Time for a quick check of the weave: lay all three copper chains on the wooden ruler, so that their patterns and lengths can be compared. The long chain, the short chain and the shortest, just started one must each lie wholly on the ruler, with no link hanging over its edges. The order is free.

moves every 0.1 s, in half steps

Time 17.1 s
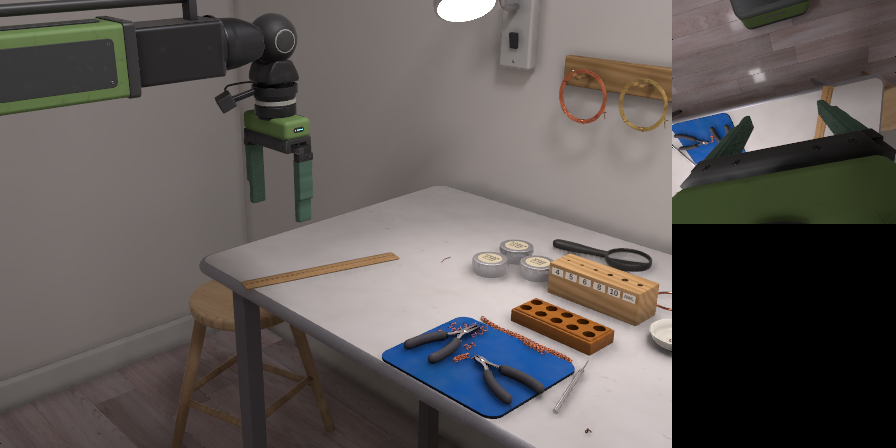C521 R478604546500600500436500577110e458537531

hold
R500504500
R500516500e500516500
R500534500e500534500
R500552500e500548500
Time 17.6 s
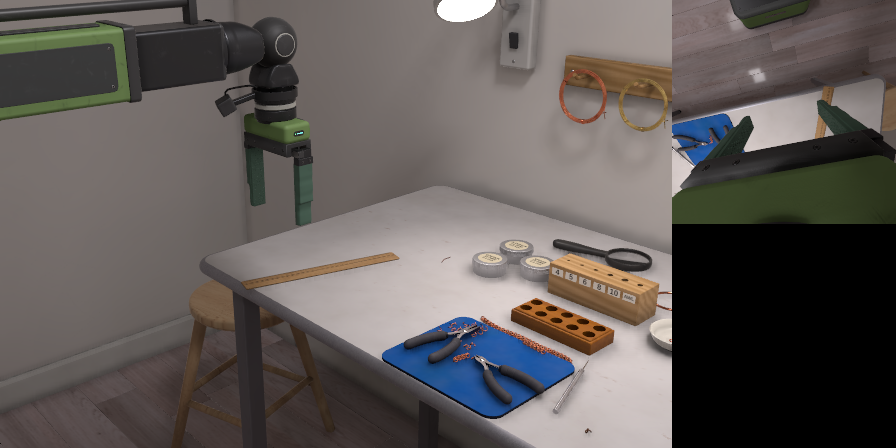C521 R478606546500600500436500577110e458539531

R500568500e500556500
R500570500e500556500
R500570500e500556500
R500568500e500556500
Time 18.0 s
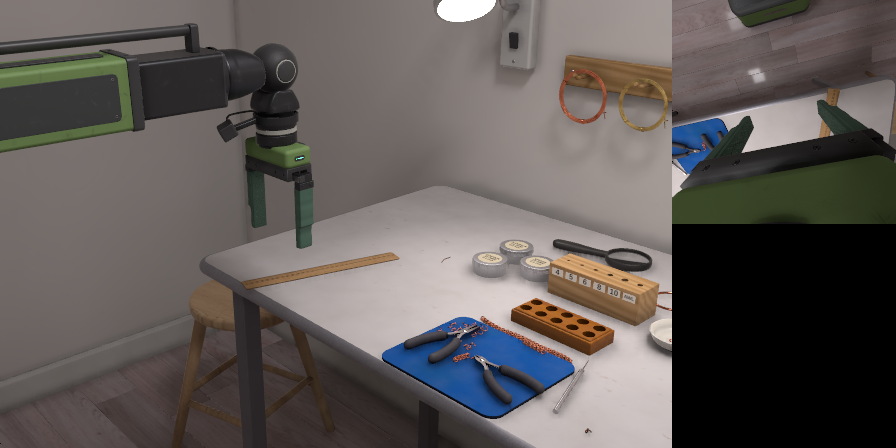C521 R478616546500600500436500577110e458549531

R500570500e500556500
R500566500e500556500
R500554500e500554500
hold
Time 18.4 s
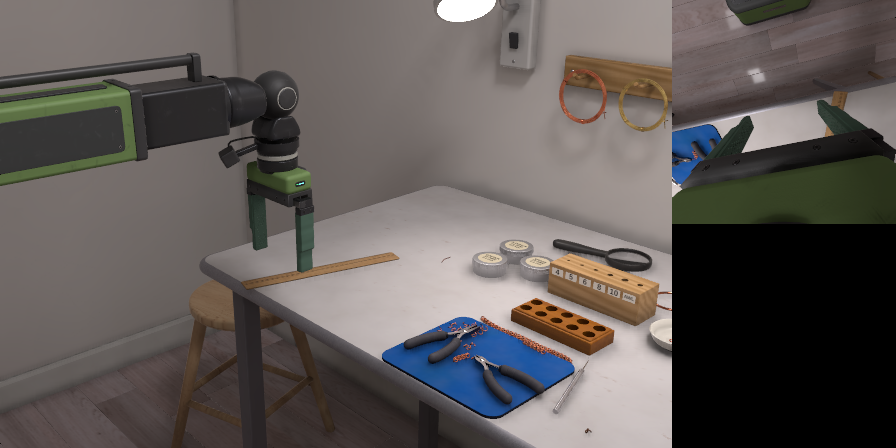C521 R478626546500600500436500577110e458559531

R500516500
hold
hold
R516500498500496500500
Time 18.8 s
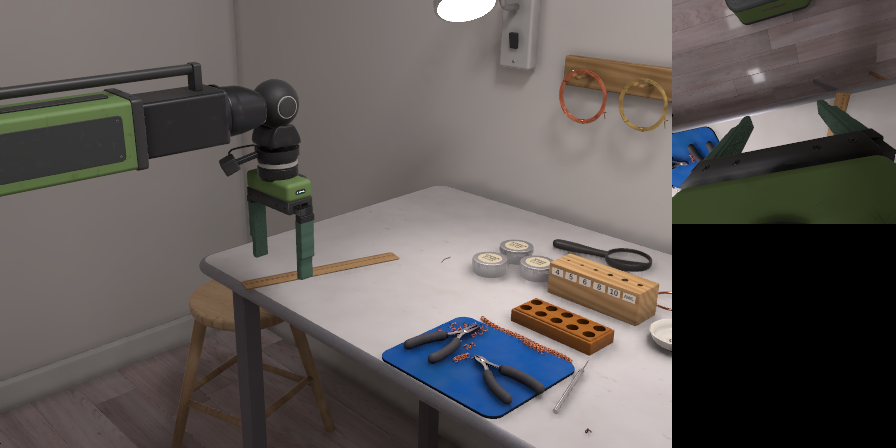C521 R478628546500600500436500576110e458561531

R539500496500492500500
R580500490500486500500
R616500485500480500500
R643500479500474500500
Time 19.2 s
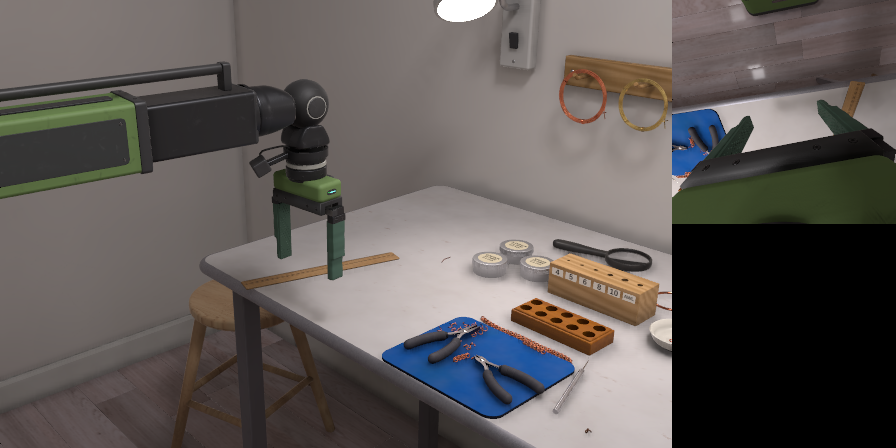C521 R492628544500600500429500570110e468561530

R655500479500470500500
R659500478500470498500
R659500478500470498500
R659500476500470498500
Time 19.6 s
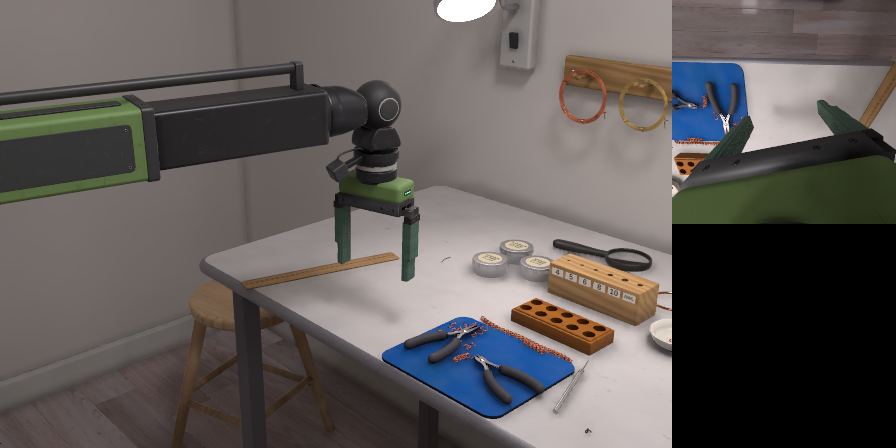C521 R519628540499600500418499557110e494561529

R655500477500470498500
R641500479498474498500
R618500483498480498500
R585500489500486498500
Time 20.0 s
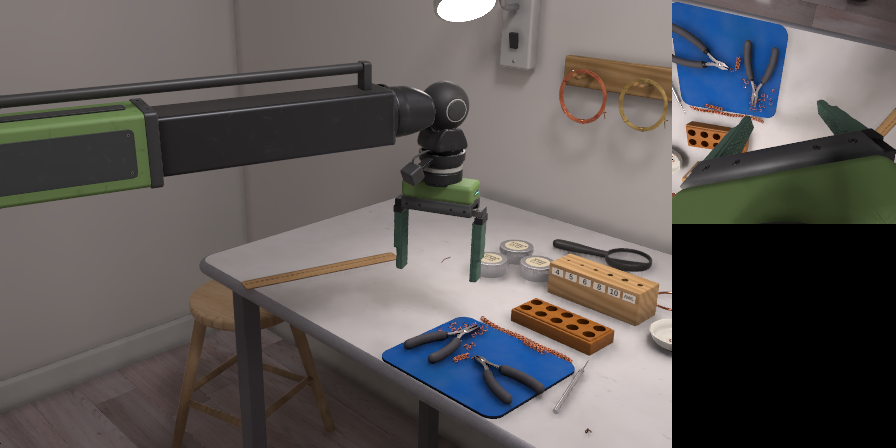C521 R542628537499600500410500544110e518561527

R556500492500490498500
R529500496
hold
hold
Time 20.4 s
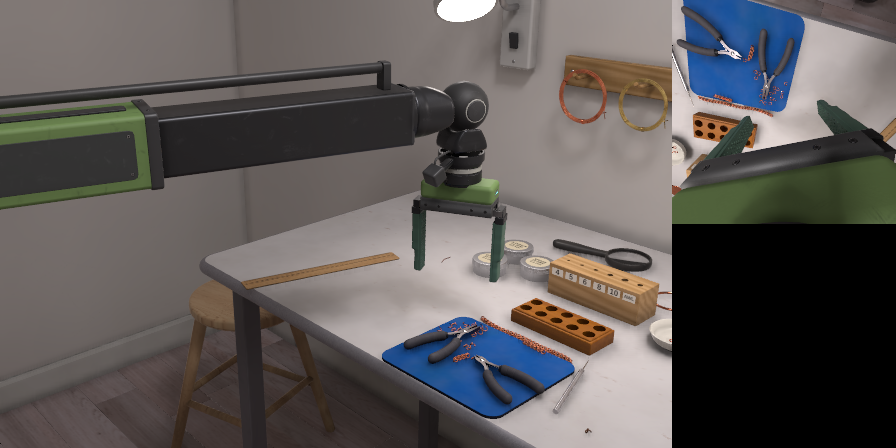C521 R547628536500600500409500541110e524561526

hold
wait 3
R506500503500500500460
R511500506500500500460
R525500510500500500460
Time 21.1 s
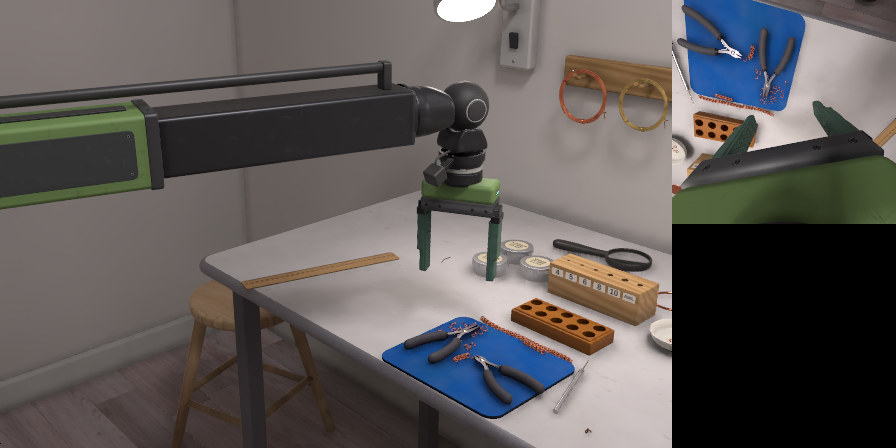C521 R548628536500600500409500541089e525561526

R538500516500500500460
R548500519500500500460
R550500520500500500461
R546500519503500496500
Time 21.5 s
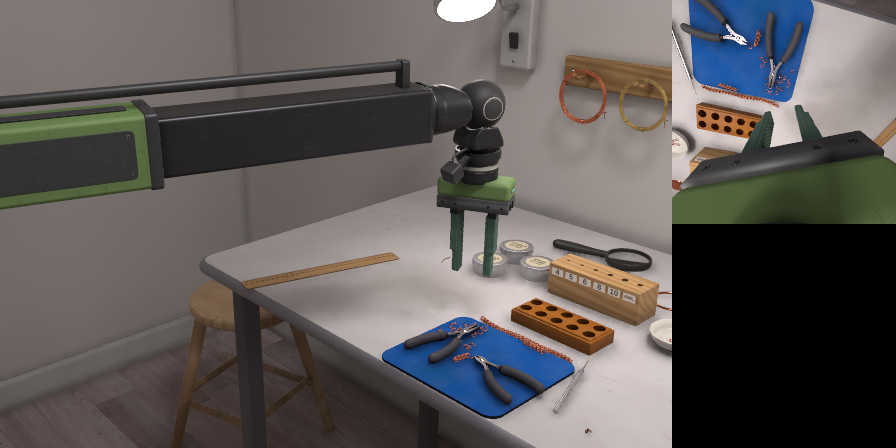C521 R555628539500600500409500541031e532561529

R538500516503500492500
R526498512503500490500
R517498507503500492500
hold
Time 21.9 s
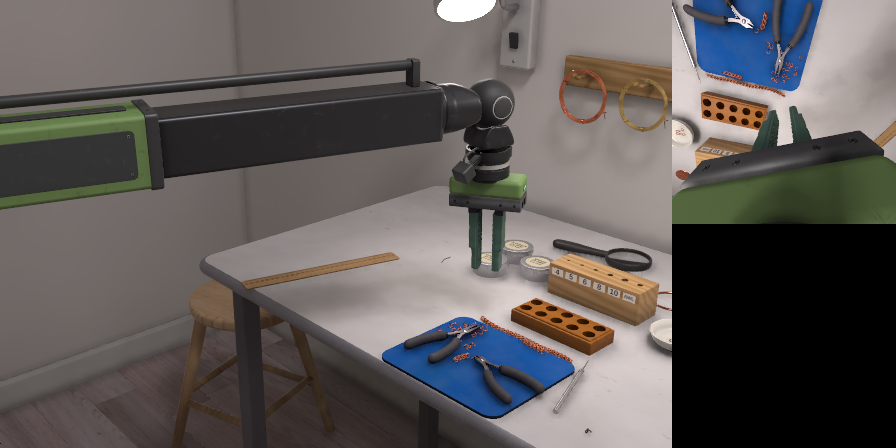C521 R560628541504600501409503541021e535561530

hold
hold
R500500500
R500508500e498508500
R500524500e498524500
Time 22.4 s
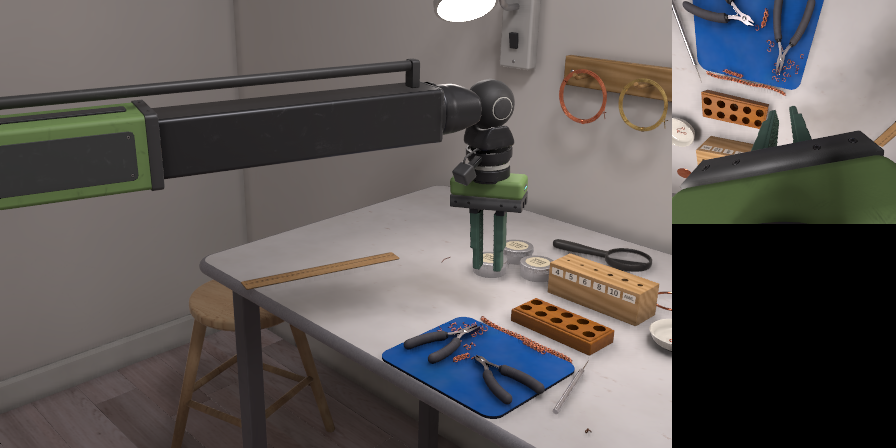C521 R561628541505600502409504541021e535561530

R500544500e500540500
R500560500e500552500
R500570500e502556500
R500570500e500556500
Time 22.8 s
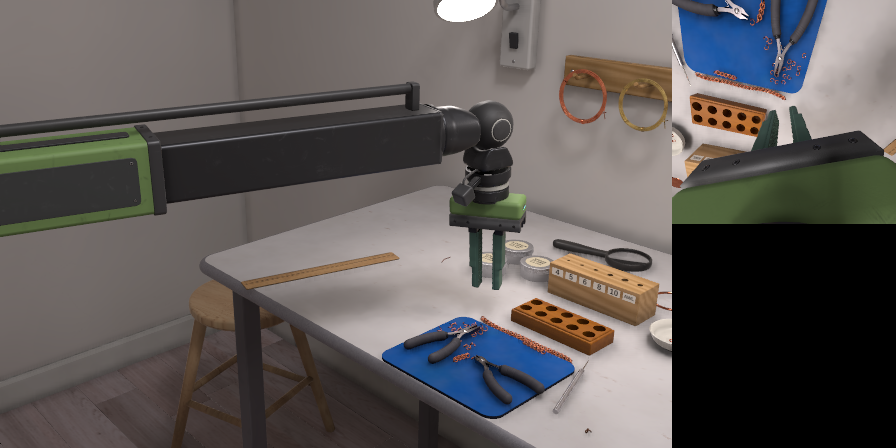C521 R561637541505600502409503541021e535569530

R500568500e500556500
R500568500e500556500
R500564500e498556500
R500550500e498550500
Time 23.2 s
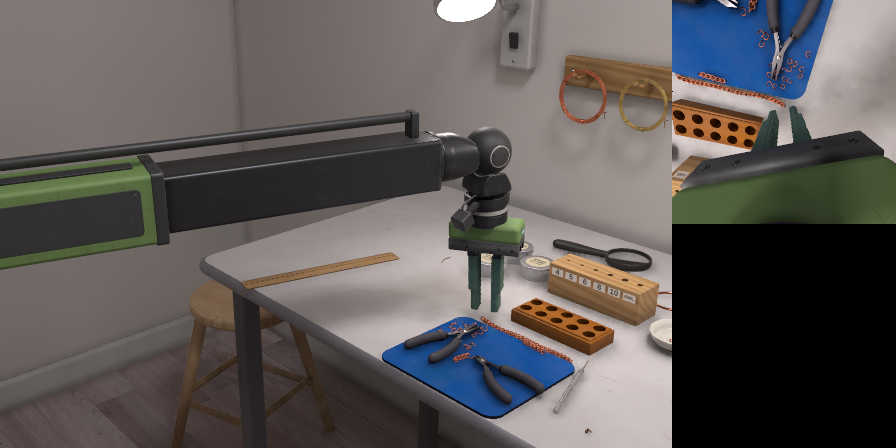C521 R561647541505600502409503541021e535579530

hold
hold
hold
R500500500500498500500
R503500496500490500500
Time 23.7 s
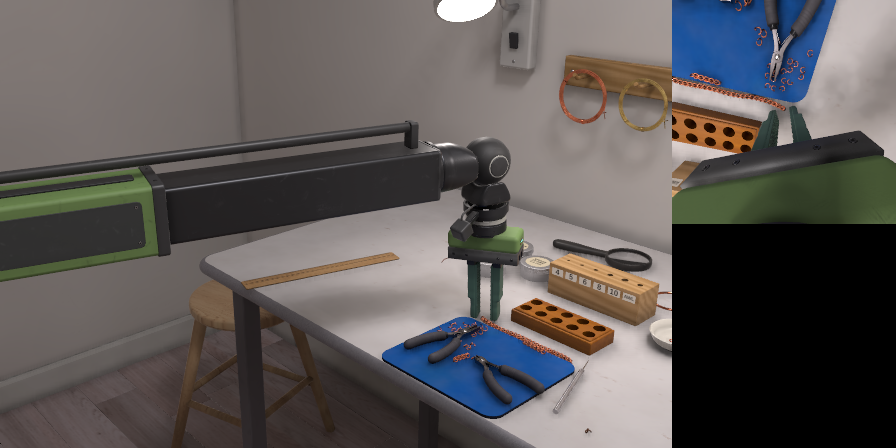C521 R561650541505600502409504541021e535583530

R505500493500480498497
R507500491498474498500
R509500491499472496500
R511500494499476496500
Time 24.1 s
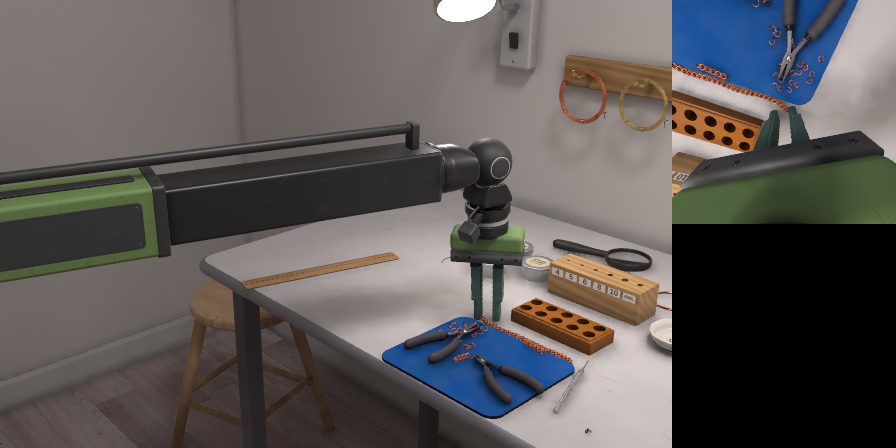C521 R562650540506600502404505528018e535583529

R511500494501480496497
R509500495500486498496
R505500495500490500500
R503500492
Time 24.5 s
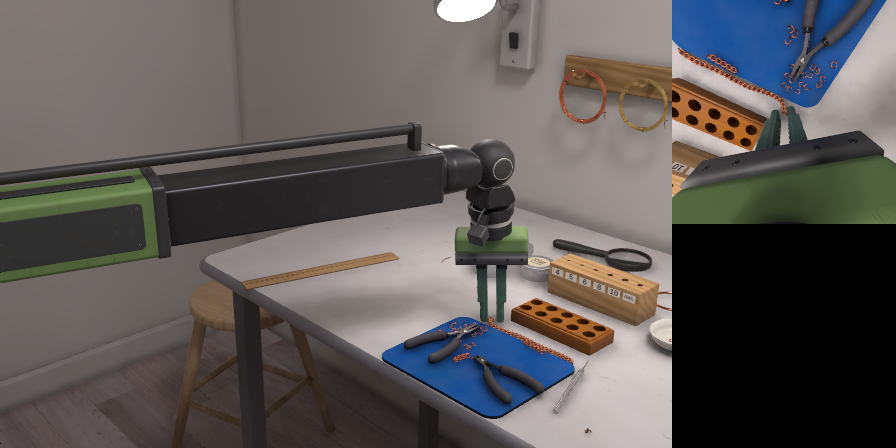C521 R563650539507600503402506518014e536583528

R501500490
R501500490
R501500492
hold
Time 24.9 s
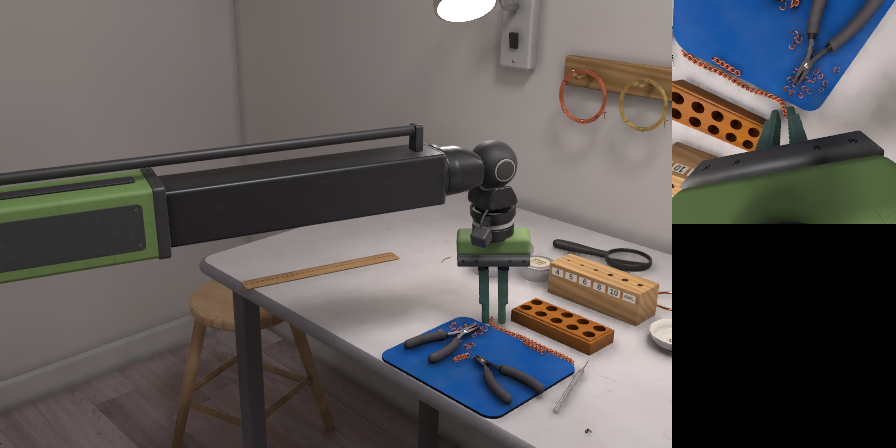C521 R564650538507600503402506518014e536583526

R500500498500500500497
R500500500500500500496
R500500500500500500497
hold
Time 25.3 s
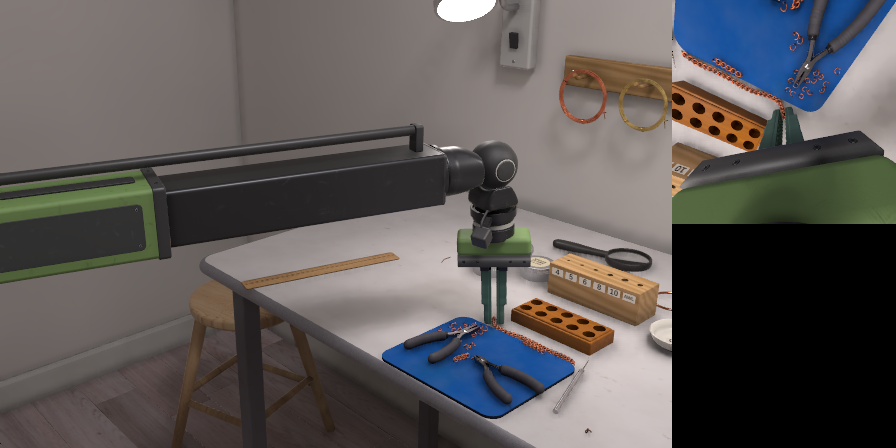C521 R564650537507600503402506517008e536583526

hold
hold
hold
hold
R500504500
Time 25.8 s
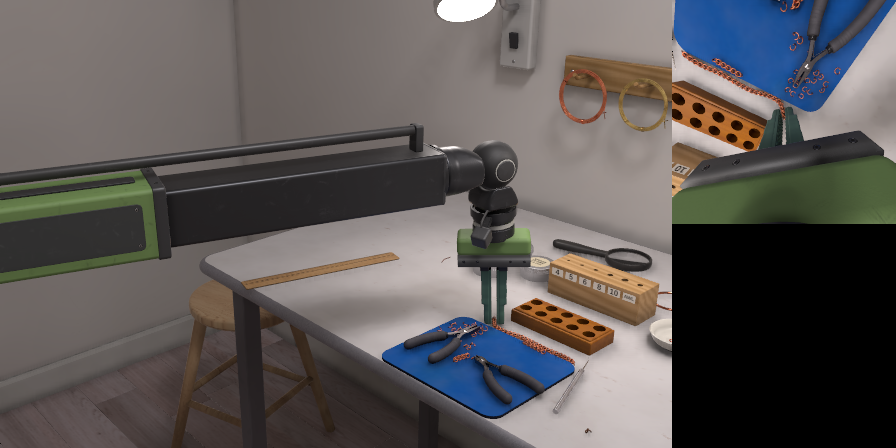C521 R564650537507600503402506518008e536583526

R500506500
hold
R500504500500500502496
hold
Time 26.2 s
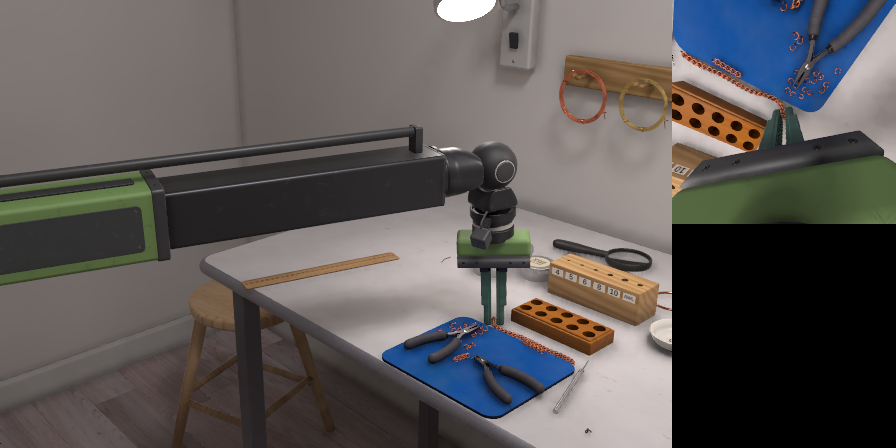C521 R564650537507600503402506518008e536584526

hold
R500502500500500500508
hold
hold
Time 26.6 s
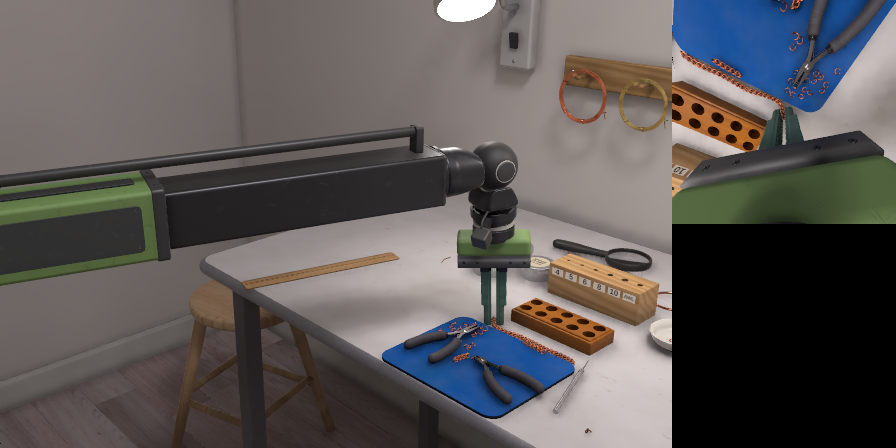C521 R564650537506600503402506517008e536584526

hold
hold
hold
hold
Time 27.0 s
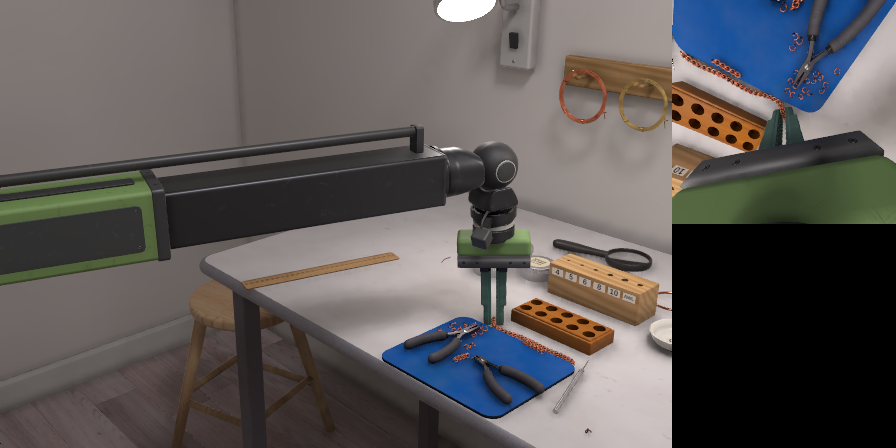C521 R564650537506600503402506517008e536584526

hold
hold
hold
hold
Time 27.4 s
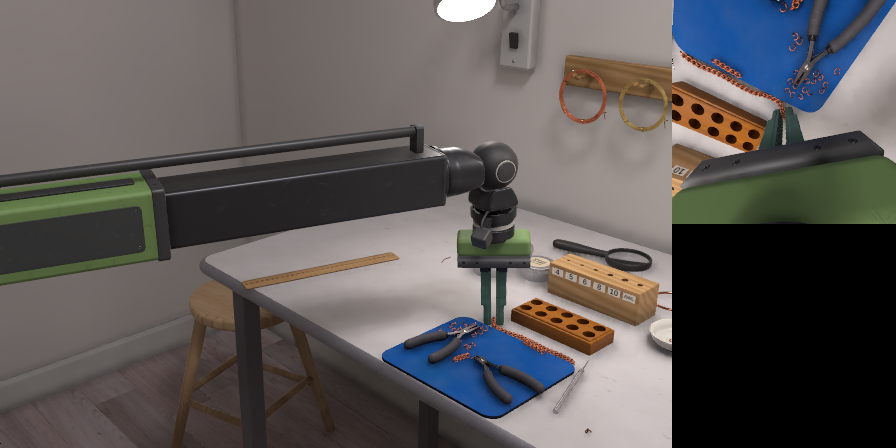C521 R564650537506600503402506517008e536584526

hold
hold
hold
hold
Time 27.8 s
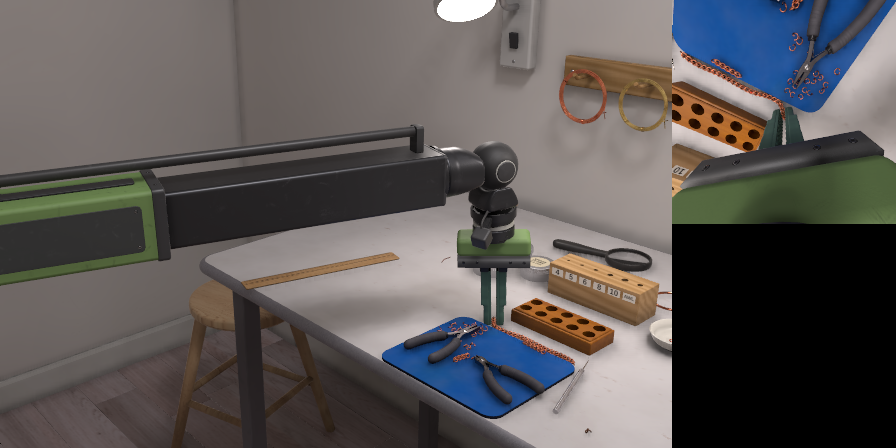C521 R563650537506600503402506517008e536584526

hold
hold
hold
hold
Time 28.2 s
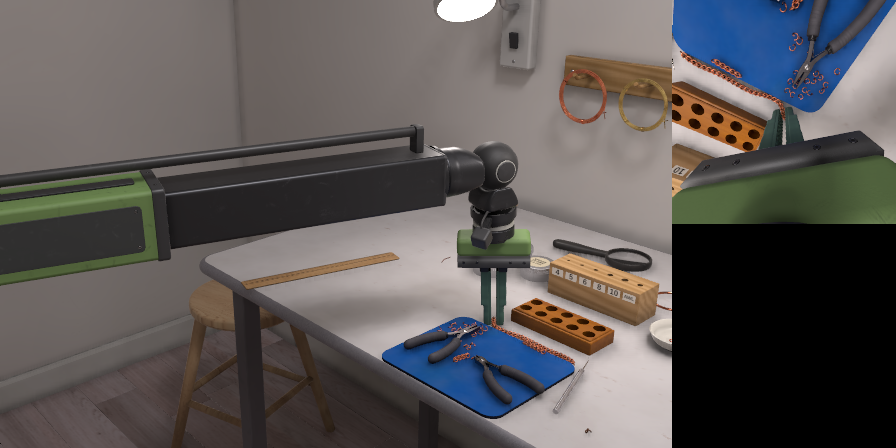C521 R563650537506600503402506517008e536584526

R502494500e498492500
R502482500e498480500
R500466500e498464500
R498448500e498454502
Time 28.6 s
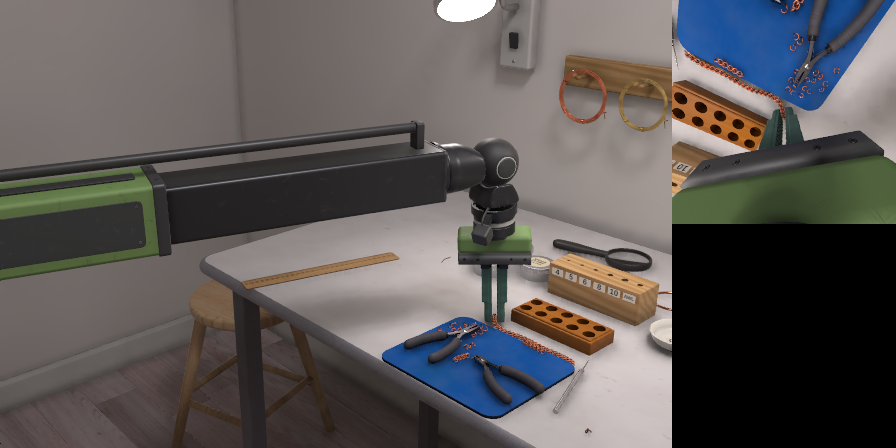C521 R564648537507600503402506518008e536581526

R500438500e498446502
R500430500e498444502
R500428500e498444502
R500430500e498444502
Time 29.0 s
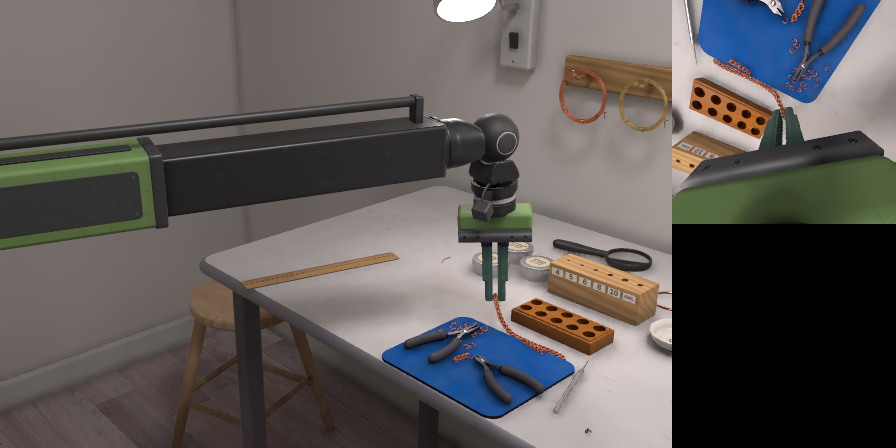C521 R564638537507600503402506518008e536572526

R500430500e500444502
R500430500e500444502
R500432500e500444502
R500430500e500444502
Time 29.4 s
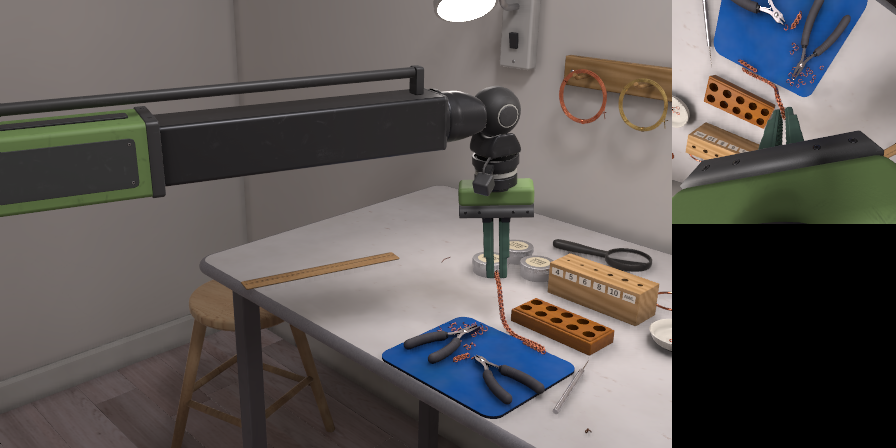C521 R564628537507600503402506518008e536562526

R500432500e500444502
R500430500e500444502
R500428500e500444502
R500432500e500444502
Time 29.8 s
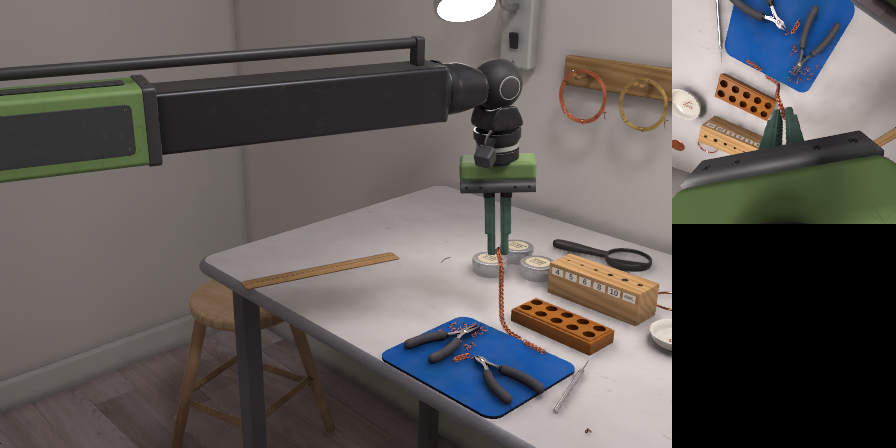C521 R564618537507600503402506518008e536552526

R500432500e500444502
R500432500e502444502
R500438500e502444502
R500450500e502450502
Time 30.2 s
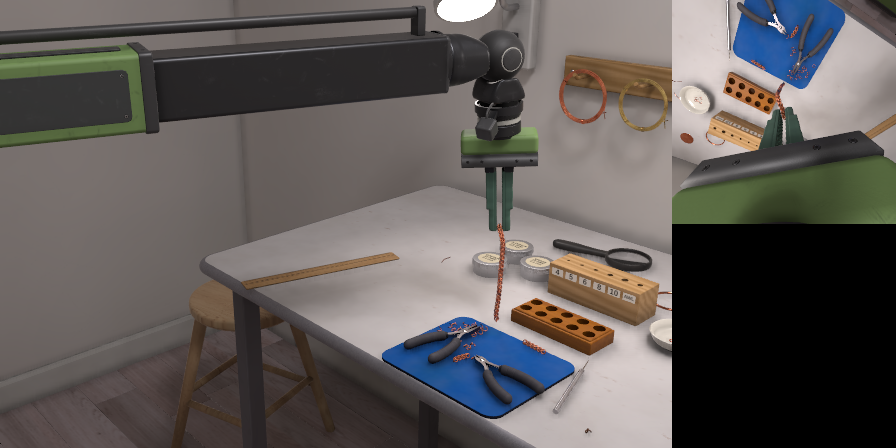C521 R564608537507600503402506518008e536542526

R500466500e502466502
hold
hold
hold
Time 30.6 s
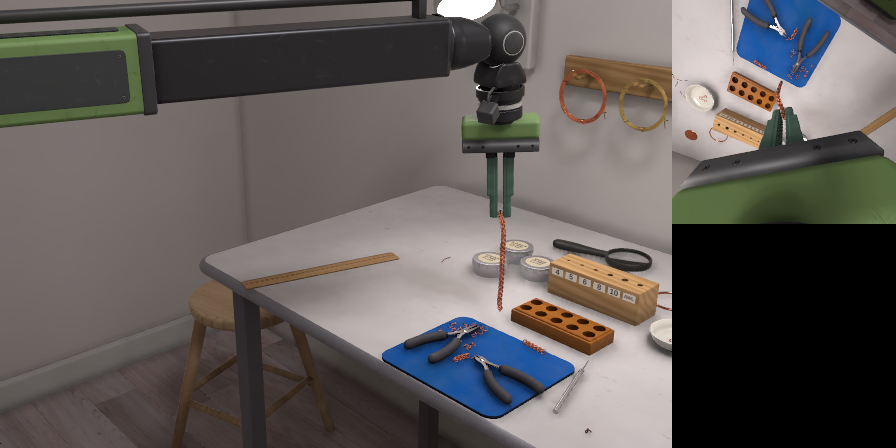C521 R564604537507600503402506518008e536537526

hold
hold
R489498506500504498500
R474498514501508496500
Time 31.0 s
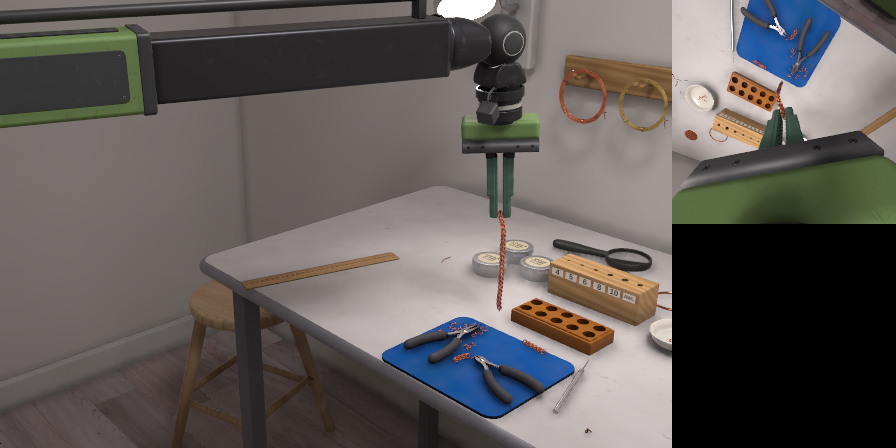C521 R563604538507600503402506518008e536537526

R445498526503516490500
R424496537504524484500
R409492543507528479500
R404488546510530477500
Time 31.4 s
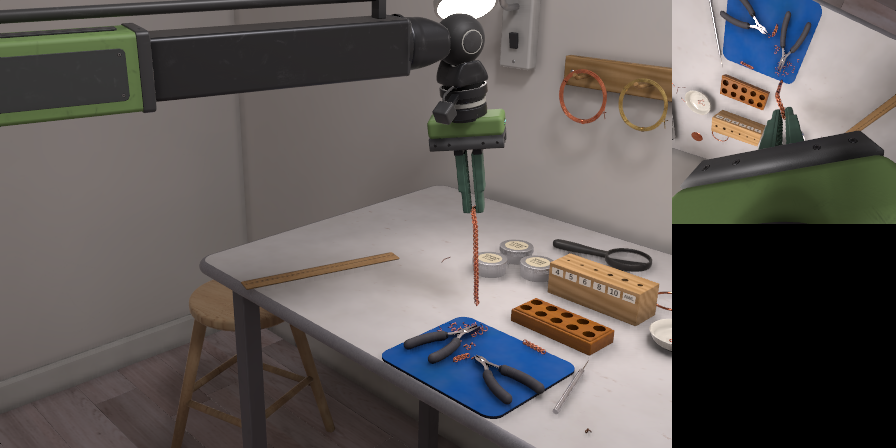C521 R552604543515599504406513530008e519537530

R404484546512528475500
R406482546514528474500
R406478546517528470500
R406472546517528470500
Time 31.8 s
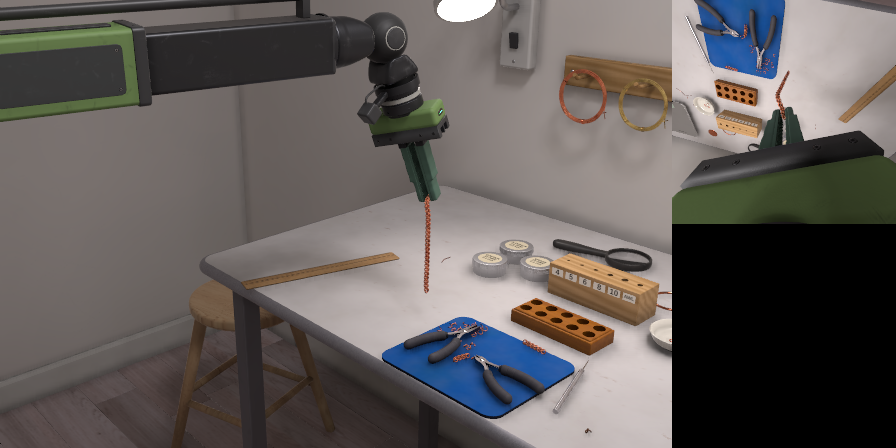C521 R536601551532595507415525547008e493537534

R404466548519528468500
R401460550521528467500
R402456548523526465500
R402450548523526465500
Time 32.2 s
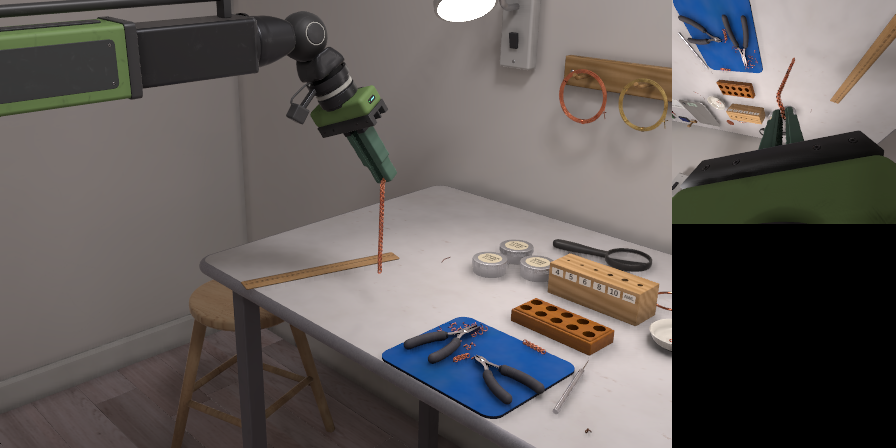C521 R519594559551585511430534563008e465537537

R404446546525524465500
R408440547525522465500
R410438545527520466500
R413434543527520466500
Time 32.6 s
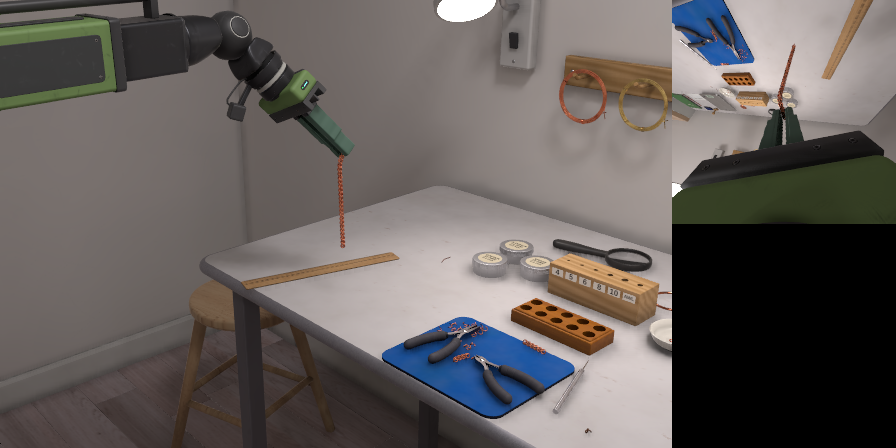C521 R503585567569571514447536577008e439537540

R413430543529518466500
R415426542530516464500
R417422542530514464500
R419420540529514466500
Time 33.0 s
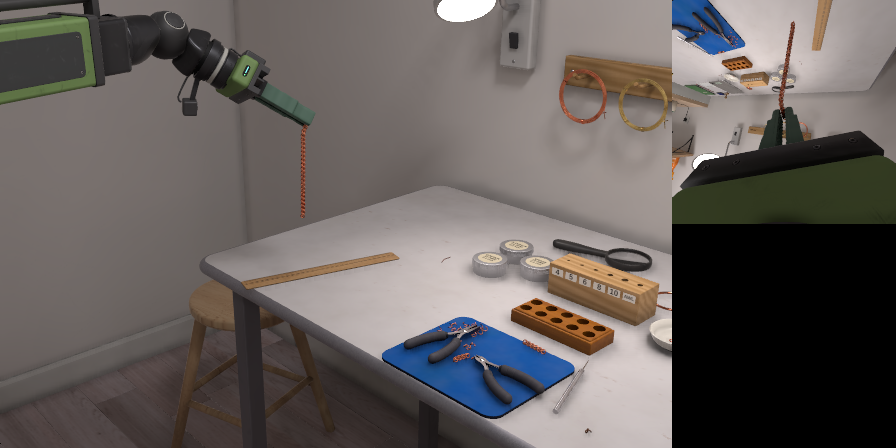C521 R488573575583553517463531587008e418537543

R430426536527512470500
R441434530522508475500
R459452520517506482500
R474466514512504488500
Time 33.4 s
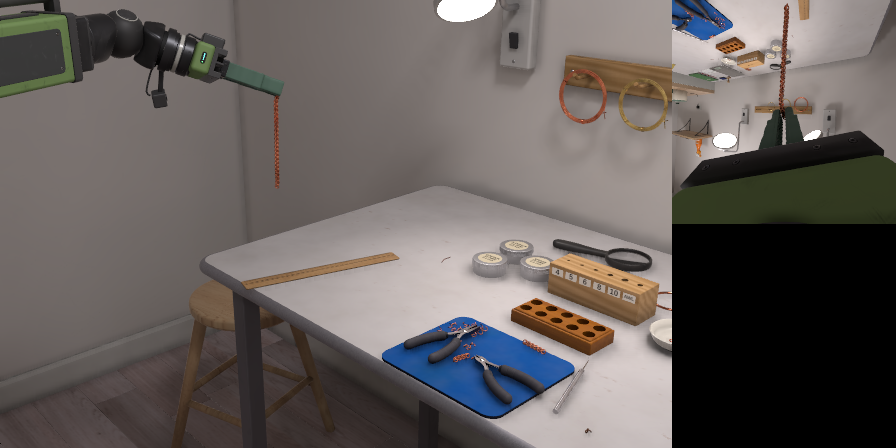C521 R477561580591537518472524593008e404537546

hold
R495492503
hold
hold
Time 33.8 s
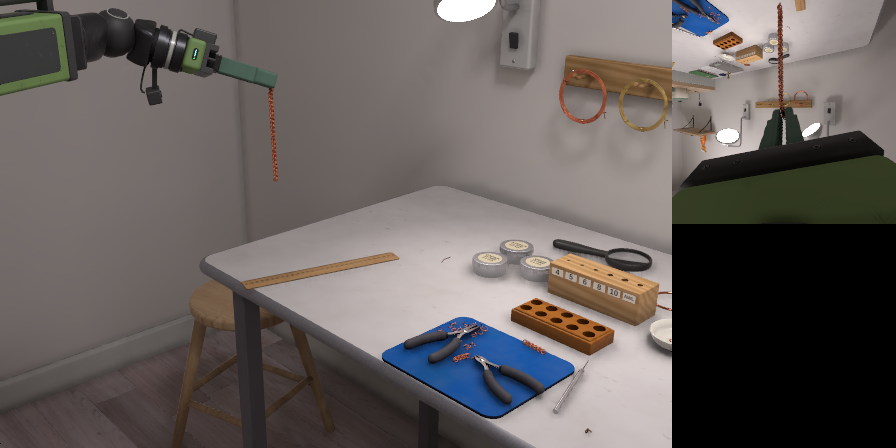C521 R475559581593533518474522594008e402537547

hold
hold
hold
hold
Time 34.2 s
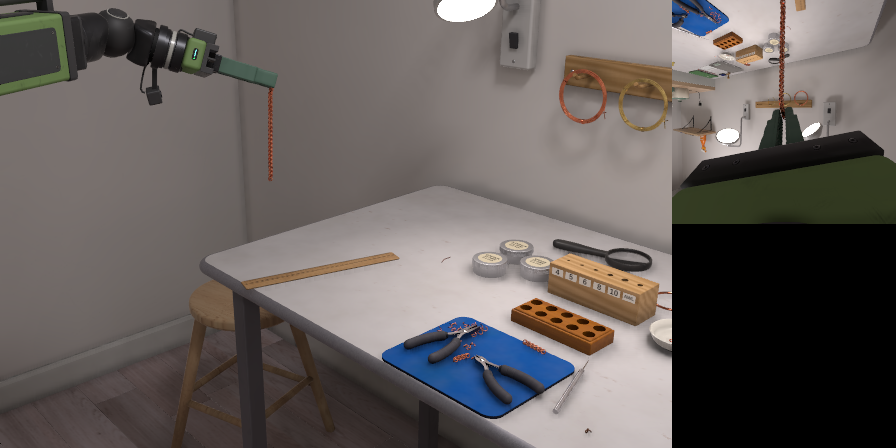C521 R475559581593533518474522594008e402537547

hold
R500504500e500508500
R500514500e500516500
R500526500e500530500
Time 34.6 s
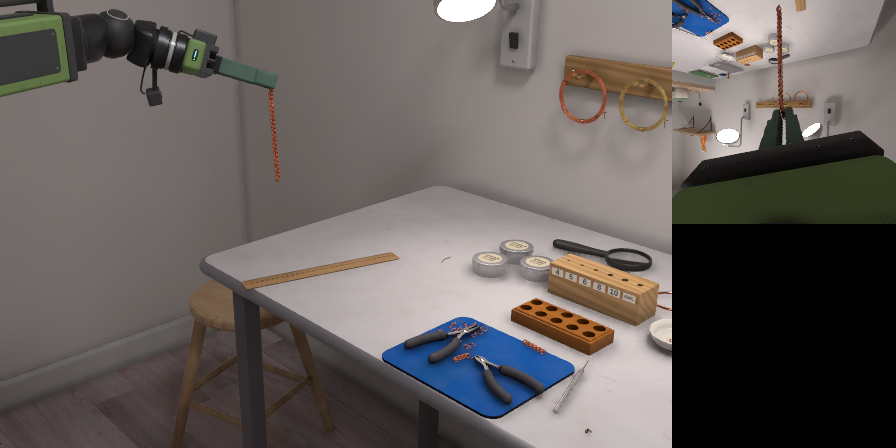C521 R475560581593533518474522594008e402538547

R500540500e500540500
R500554500e502548500
R500566500e502554502
R500566500e502556502
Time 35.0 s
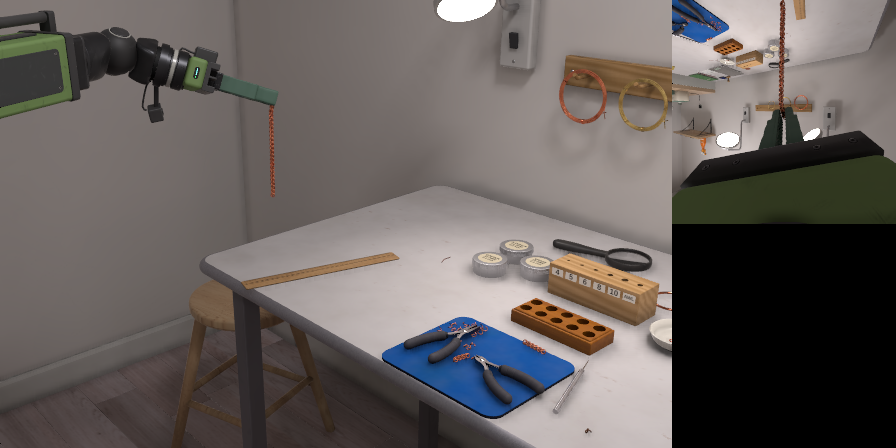C521 R475568581592534518474522594008e402545547

R500566500500500498500e502556500
R500562500e502556500
R500562500e502556500
R500560500e500556500
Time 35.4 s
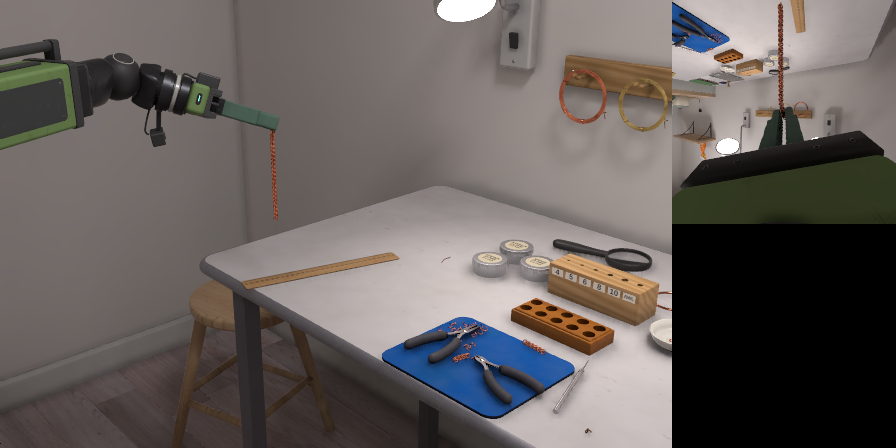C521 R475578581592534518474522594008e402555547

R500560500e500556500
R500560500e500556502
R500562502e502556502
R500562502e502556502
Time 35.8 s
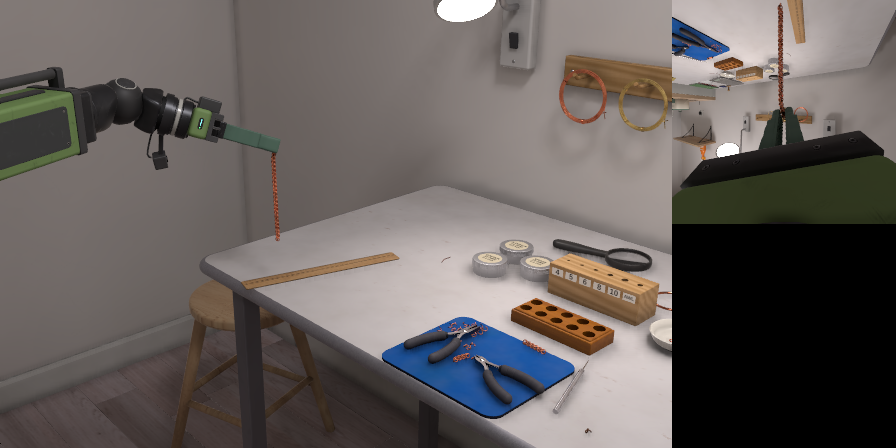C521 R475588581592534518474522594008e402565547

R500562500e502556500
R500560500e500556500
R500560500e500556500
R500554500e500556500
